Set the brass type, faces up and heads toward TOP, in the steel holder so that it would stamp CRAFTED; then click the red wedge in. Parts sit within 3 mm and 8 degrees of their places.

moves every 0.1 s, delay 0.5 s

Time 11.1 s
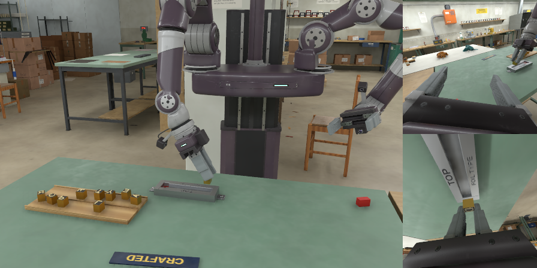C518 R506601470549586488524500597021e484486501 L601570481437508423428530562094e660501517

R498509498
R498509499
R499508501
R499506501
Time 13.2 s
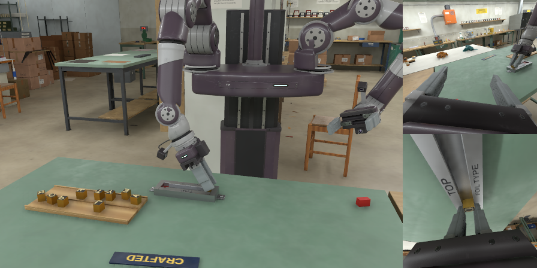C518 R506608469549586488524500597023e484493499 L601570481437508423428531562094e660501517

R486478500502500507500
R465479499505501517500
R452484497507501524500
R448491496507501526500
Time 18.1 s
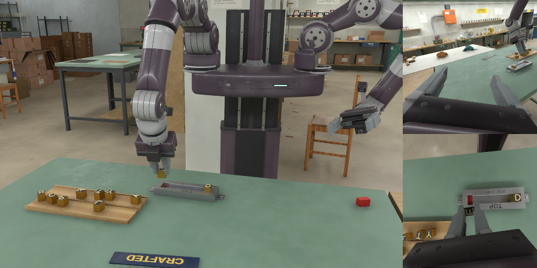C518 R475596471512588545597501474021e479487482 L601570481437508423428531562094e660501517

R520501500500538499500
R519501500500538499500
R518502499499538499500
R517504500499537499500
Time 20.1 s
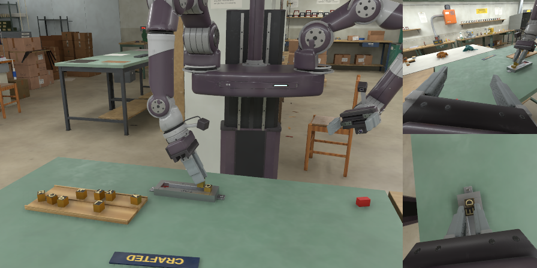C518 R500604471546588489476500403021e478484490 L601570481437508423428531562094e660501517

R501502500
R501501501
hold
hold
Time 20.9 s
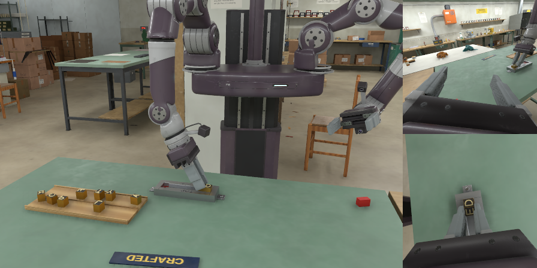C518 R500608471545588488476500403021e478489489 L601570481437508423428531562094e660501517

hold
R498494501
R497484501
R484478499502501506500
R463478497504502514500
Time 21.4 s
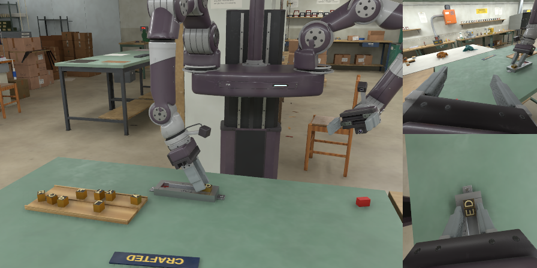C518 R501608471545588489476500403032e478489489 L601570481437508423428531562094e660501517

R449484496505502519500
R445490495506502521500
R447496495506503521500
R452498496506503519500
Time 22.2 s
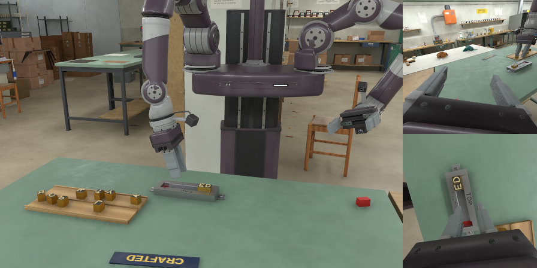C518 R482598469523597494473500404032e476475491 L601570481437508423428531562094e660501517

R439501494507503524500
R438503493507503525500
R445505494506502523500
R460507496505502517500
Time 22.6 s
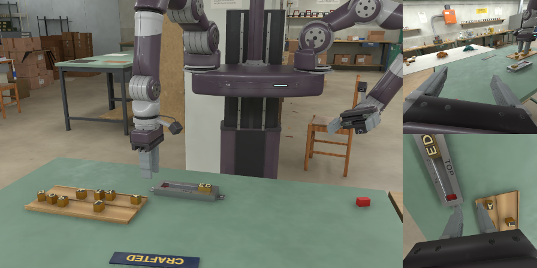C518 R463598468499600501470501405032e473474488 L601570481437508423428531562094e660501517

R477506498503501511500
R490503499
hold
R500499501
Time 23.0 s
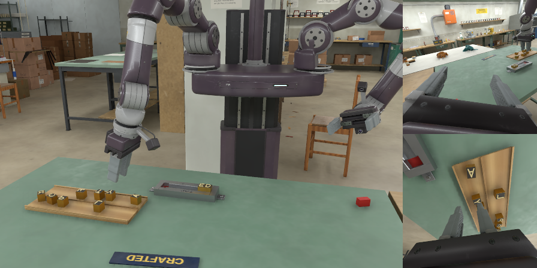C518 R440599466470595512466501406032e470482486 L601570481437508423428531562094e660501517

hold
R500503501
R501510501500501500500
R501515501
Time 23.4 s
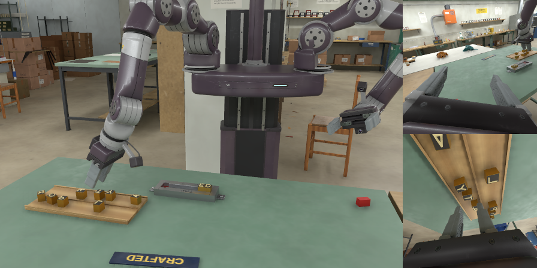C518 R428602464455587517465500406032e469490484 L601570481437508423428531562094e660501517

R501515501
R500512501
R500506501
hold
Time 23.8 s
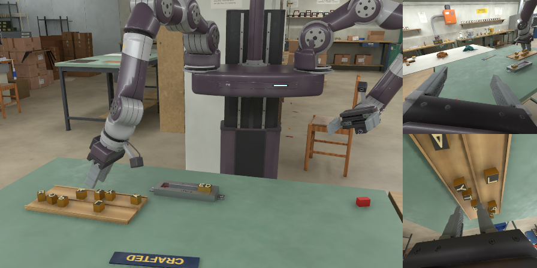C518 R428603465454587517465500406032e469492483 L601570481437508423428531562094e660501517

hold
hold
R499499501500500500468
hold
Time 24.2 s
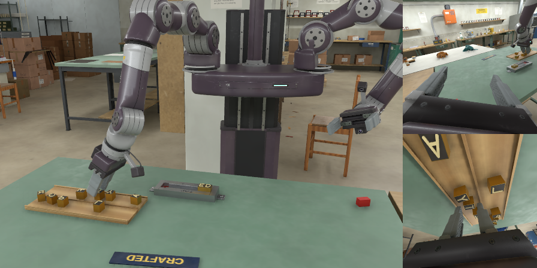C518 R429609465455587518464500407032e468496482 L601570481437508423428531562094e660501517

hold
hold
R500494501
R500484501
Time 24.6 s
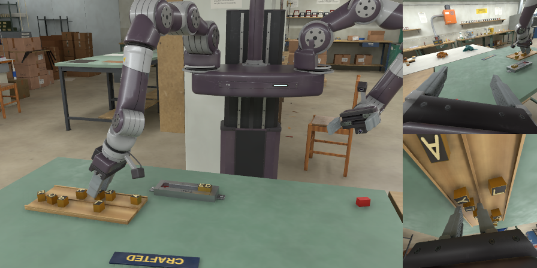C518 R429609465455587518464500407032e468496482 L601570481437508423428531562094e660501517

R508476502
R526473505500499500500
R543476507500498500500
R554485509500498500500
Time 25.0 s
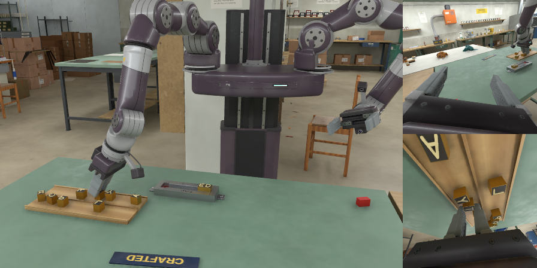C518 R429608465455587518464500407021e468495483 L601570481437508423428531562094e660501517

R559492509501497499500
R560497510501497499500
R559499510501497499500
R559501510500497499500
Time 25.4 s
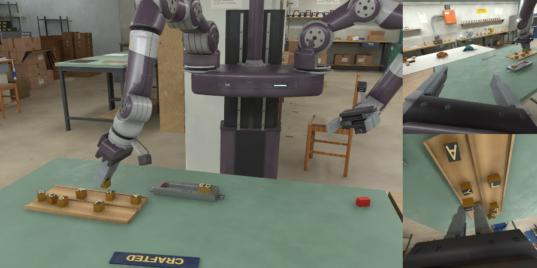C518 R438598466454587516466499406021e476484484 L600570481437508423428531562094e660501517

R559503511500497499500
R558505510500497499500
R550508509501497499500
R535510507
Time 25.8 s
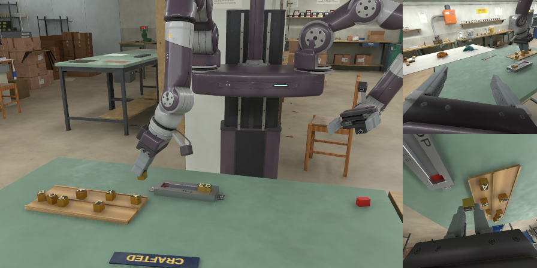C518 R463596469453587514470500405021e493479483 L601570481437508423428531562094e660501517

R520509505500499499500
R508505503
hold
hold
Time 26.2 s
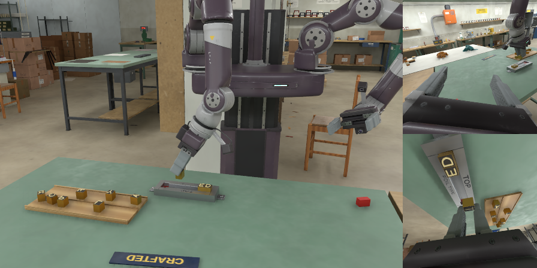C518 R485597472452587512474499403021e508480483 L601570481437508423428530562094e660501517

hold
hold
R499504500
R499509500
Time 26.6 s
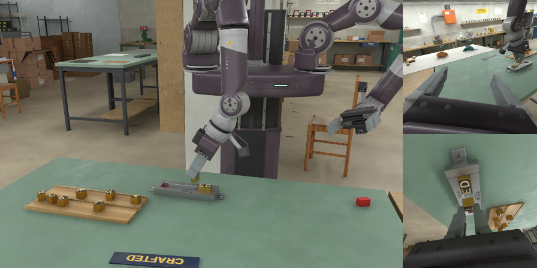C518 R492600473452587512475500403021e516482484 L601570481437508423428531562094e660501517

R499511501
R499510501
R499508501
R499506500
R500505501
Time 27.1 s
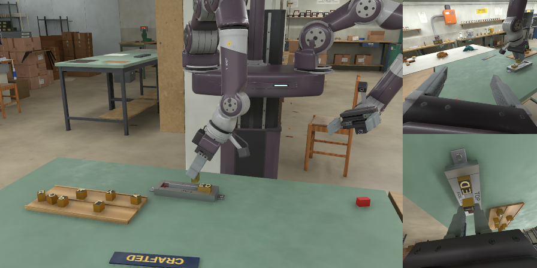C518 R492601473453587512475500403021e516483483 L601570481437508423428531562094e660501517

R500504501
R501503501
R501502501
R501501501
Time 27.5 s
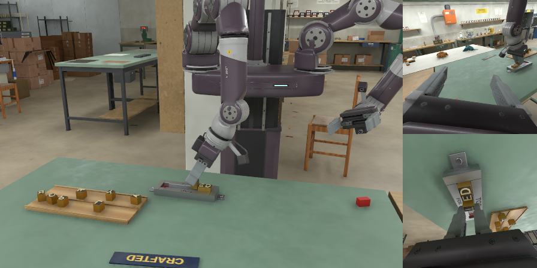C518 R492606473453587512475500403021e516488482 L601570481437508423428531562094e660501517

R501501501
hold
hold
R500499501500500500500
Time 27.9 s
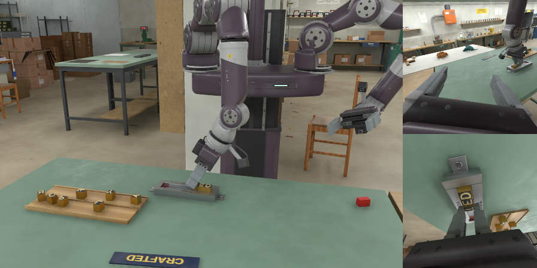C518 R492607473453587512475500403021e517489482 L601570481437508423428531562094e660501517

hold
hold
hold
R499499501
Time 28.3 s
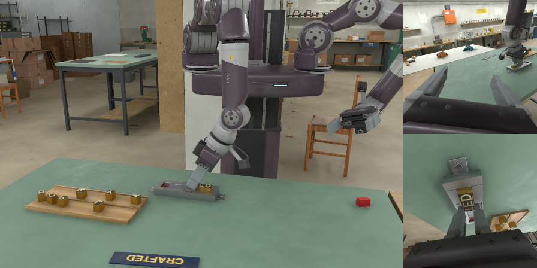C518 R492608473452587512476500403021e517490482 L601570481437508423428531562094e660501517

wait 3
R500499501500500500511
hold
hold
R499500501
hold
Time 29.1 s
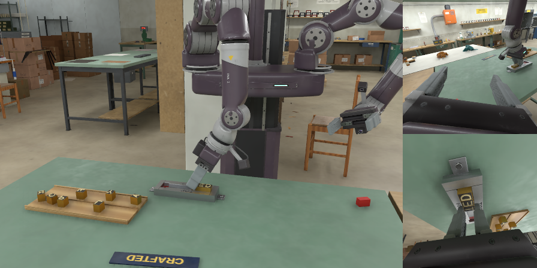C518 R492608473452587512476500403021e517490482 L601570481437508423428530562094e660501517

R499494501500500499500
R499485501500501498500
R488480500498508494500
R471480500496517489500
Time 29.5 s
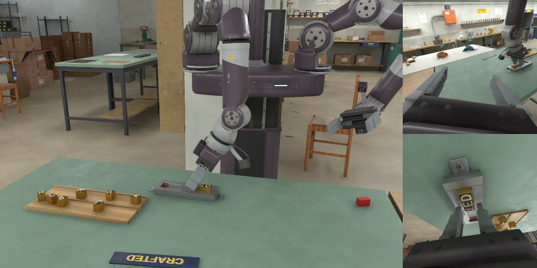C518 R493608473452587512476500403032e517490482 L601570481437508423428530562094e660501517

R459485499494524485500
R453490497492527483500
R452494496490528484500
R454496496488528485500
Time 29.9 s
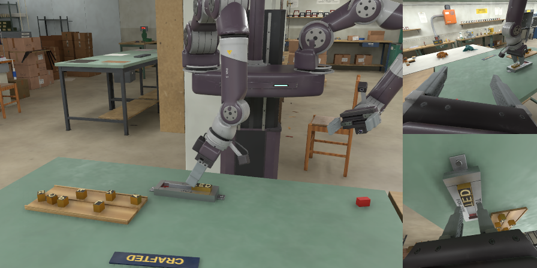C518 R491603473456589513471500404032e514484483 L601570481437508423428530562094e660501517

R455497495486527486500
R454498494485527488500
R453499494485526490500
R451499493483527492500
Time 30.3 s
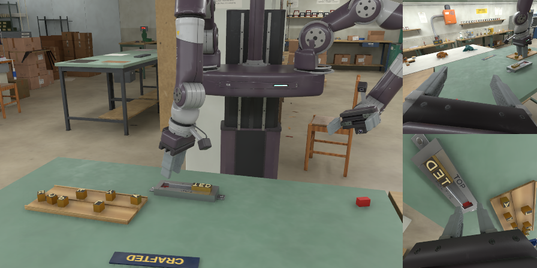C518 R475599472480597515442500419032e494477484 L601570481437508423428531562094e660501517

R450500492481528494500
R449500492480528495500
R450501492480527497500
R451502492481526499500
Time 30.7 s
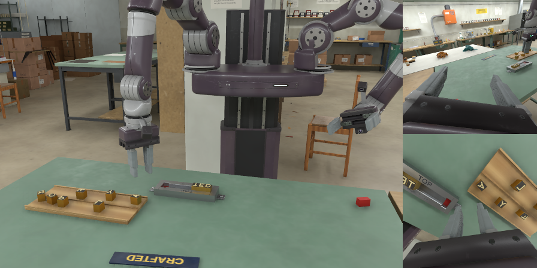C518 R454598469504600495412501453032e464475493 L601570481437508423428531562094e660501517

R458504493484522501500
R470505495488516501500
R484505498493509501500
R494502499497504501500
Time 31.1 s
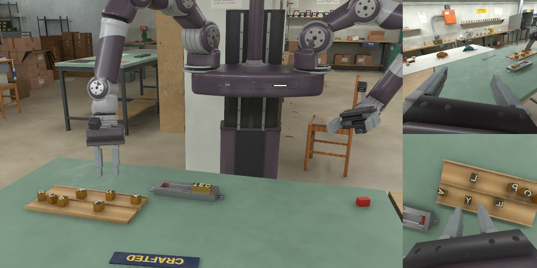C518 R432599466503594467400500493032e452482506 L601570481437508423428531562094e660501517

hold
hold
hold
hold
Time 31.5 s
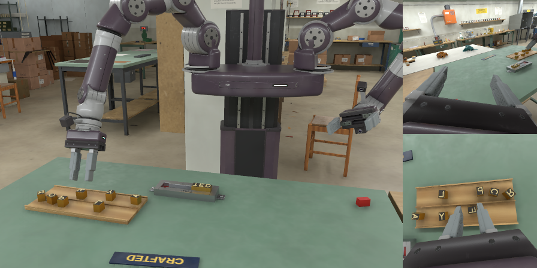C518 R418602465492587452402501518032e449490513 L600570481437508423428531562094e660501517

R502507500
R503514500
R503517500
R501515500
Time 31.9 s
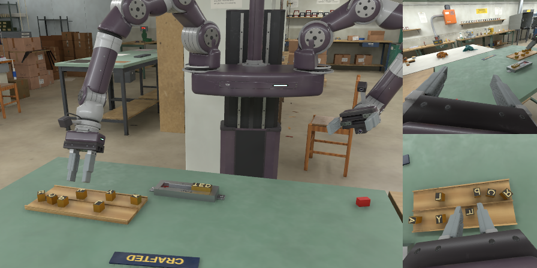C518 R418602464491587451402500519032e450491513 L601570481437508423428531562094e660501517

R500508500
hold
hold
R500499501
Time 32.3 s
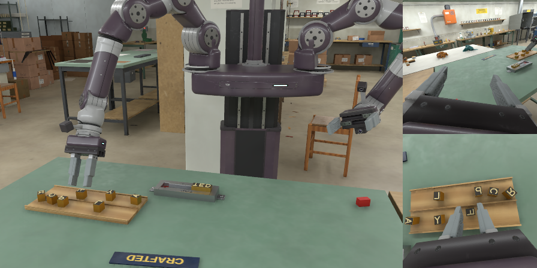C518 R419606464491587451402500518032e450493513 L601570481437508423428531562094e660501517

R500500501499500500468
Re504503504 Le501500500
R500499501
hold
R500497501
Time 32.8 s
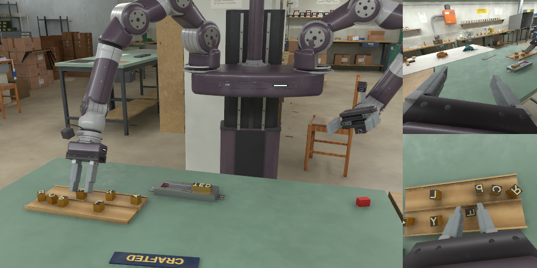C518 R419609464491587451402500518032e450497512 L601570481437508423428531562094e660501517

R500489501
R503480501500499500500
R518475502501490500500
R534475504501480500500
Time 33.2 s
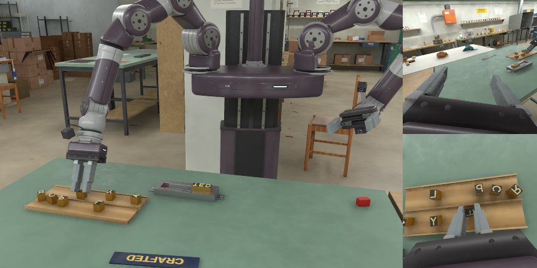C518 R419609464491586451402500519021e450498513 L601570481437508423428531562094e661501517

R548481506500472500500
R556490507500467499500
R560495507500465499500
R559498508500465499500
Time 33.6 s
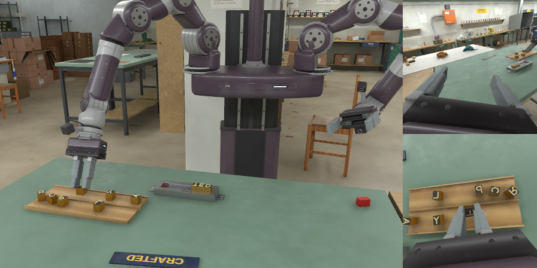C518 R420604464492586451401500517021e452492514 L600570481437508423428531562094e661501517

R559500509500465499500
R560501509501465499500
R559501509500465500500
R557503510500465500500
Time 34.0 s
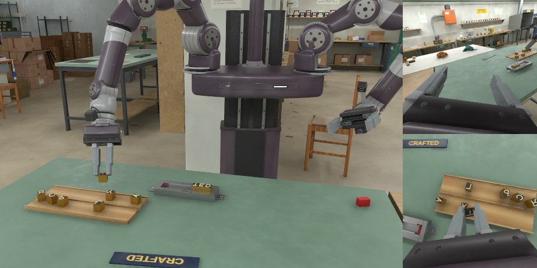C518 R437597466508587451402499482021e456485515 L601570481437508423428531562094e661501517

R555505511500466499500
R552507511501469499500
R539508508500477499500
R525508506500484499500
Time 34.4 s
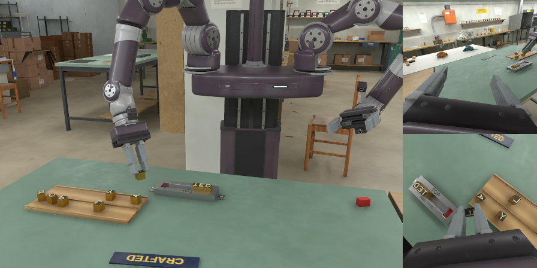C518 R462597468532587462423500436021e462483511 L601570481437508423428531562094e661501517

R512505504
hold
hold
hold
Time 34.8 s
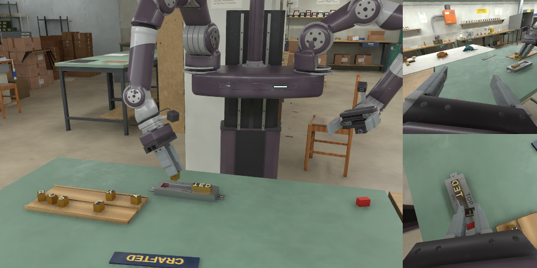C518 R487599472546587483466500406021e473485503 L601570481437508423428531562094e661501517

hold
R499503501500499500500
R499506501
R499507500
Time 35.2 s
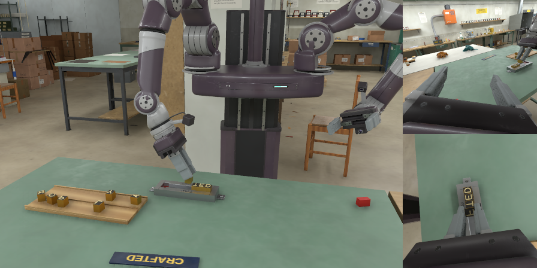C518 R492601473549587488475500403021e474486501 L601570481437508423428531562094e661501517

R500507501
R500506501
R499505501
R499505501
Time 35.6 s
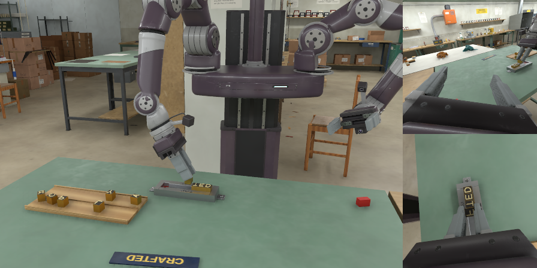C518 R492602473549586488476500403021e474487501 L601570481437508423428531562094e661501517

R500505501
R501503500
R501502500
R501501501
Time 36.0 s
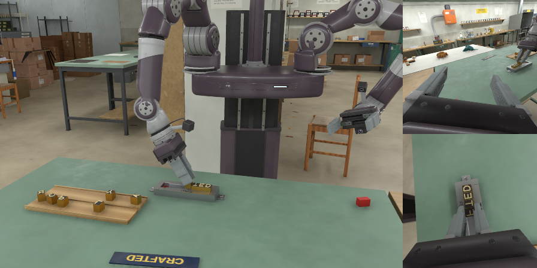C518 R492606473549587488476500403021e473490500 L601570481437508423428531562094e661501517

R501500501
hold
hold
R501500501500499500511
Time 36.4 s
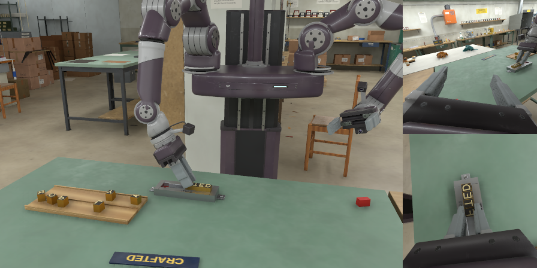C518 R492608473549587488476501403021e473492499 L601570481437508423428531562094e661501517

hold
hold
hold
hold
hold
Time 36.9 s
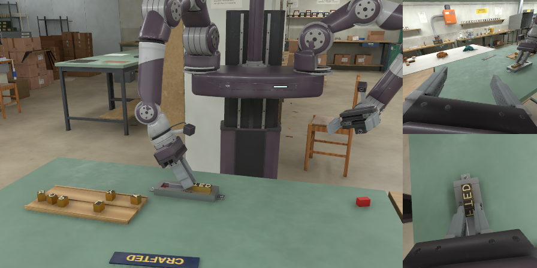C518 R492608473549587488476500403021e474492499 L601570481437508423428531562094e661501517

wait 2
R499492500500501501500
R497481500500503502500
R492478498502510507500
R484482495506520515500
R479487494509526519500
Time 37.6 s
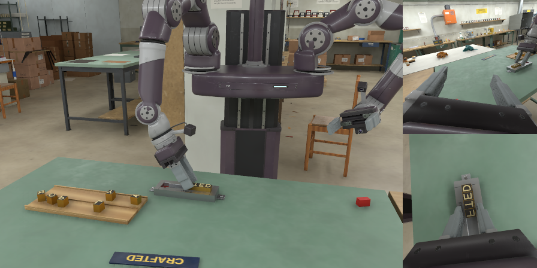C518 R493608473549587489477500403032e474492499 L601570481437508423428531562094e661501517

R476492494512529520500e517479493
R476495493512530517500e514489491
R478497492510530513500
R479498493509530510500
